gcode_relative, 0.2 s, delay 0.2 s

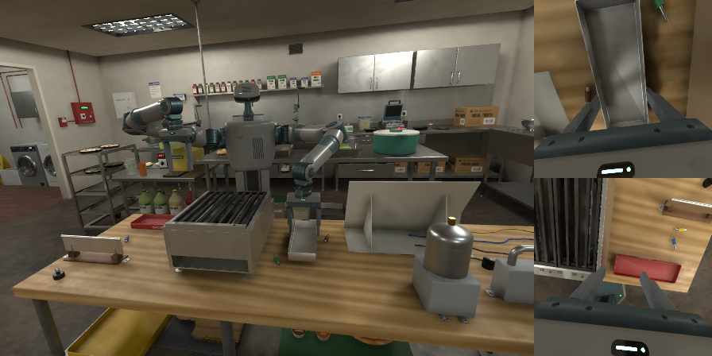R 549 -322 308, 0 0 -100, -28 -96 0, 81. L 717 179 37, -1 1 -100, -28 -96 0, 100. Base. Camera 1680 -41 553, -96 8 -27, 10 99 -6

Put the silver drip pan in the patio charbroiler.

T2 G91 G1 X-0.8 Y-0.1 Z12.8 A0.0 B0.0 C0.0 S89.6
